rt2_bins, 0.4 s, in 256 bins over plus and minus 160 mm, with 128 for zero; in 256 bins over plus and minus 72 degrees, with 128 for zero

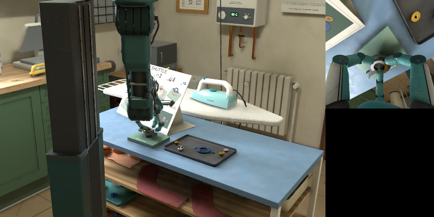R 49 465 52, -1 0 -100, -17 -99 0, 30, tips 0 -23 136, 19 11 136, -21 12 136. Base. Camera 307 -1081 691, -13 94 -32, 99 14 1

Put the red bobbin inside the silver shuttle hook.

0 163 120 155 128 128 117 206 128 128 129 129 128 128 130 127 128 128 128 128
